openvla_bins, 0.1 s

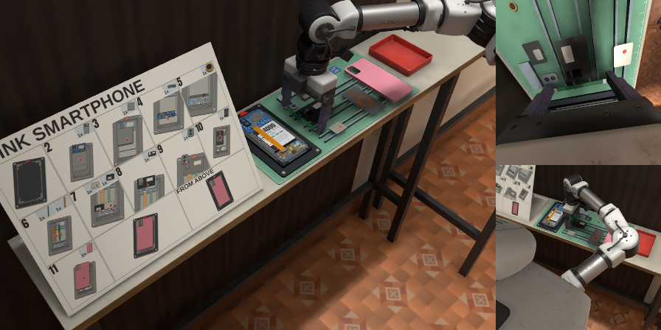R 123 -115 1146, -6 71 70, 66 56 -51, 99. Base. Camera 783, 1 -68 -74

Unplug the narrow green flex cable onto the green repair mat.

128 128 128 128 128 128 221 128 128 128
